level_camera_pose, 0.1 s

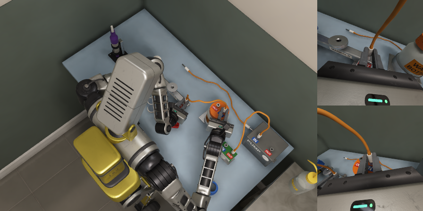R 311 1386 614, 33 17 93, 94 0 -33, 13. L 139 1480 706, 54 30 79, 83 0 -56, 13. Base. Camera 2343, 0 91 42, 100 0 0
R578847403533517593594500467013 L535870427554530579583500444013 B500500500

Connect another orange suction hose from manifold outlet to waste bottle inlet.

R578846403533518593594500467000 L535869427554531578583500444000
